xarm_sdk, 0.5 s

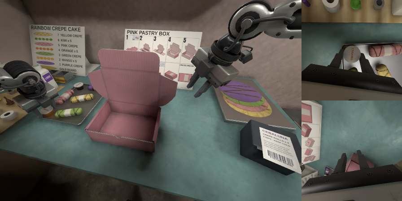R 461 -72 161, 17 25 -95, -76 -59 -29, 32. L 376 522 30, 10 36 -93, 96 -26 0, 48. Base. Camera 123 16 389, 74 14 -66, 18 -98 0
right.set_servo_cartesian([460.9, -72.1, 160.9, -163.0, 5.1, -50.7])
right.set_gripper_position(249)
left.set_servo_cartesian([376.4, 522.0, 29.7, 179.8, -21.9, 74.9])
left.set_gripper_position(371)
base.move(0.0, 0.0, 0.0)

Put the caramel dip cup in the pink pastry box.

left.set_servo_cartesian([376.3, 514.6, 71.2, 180.2, -20.6, 69.1])
left.set_gripper_position(348)
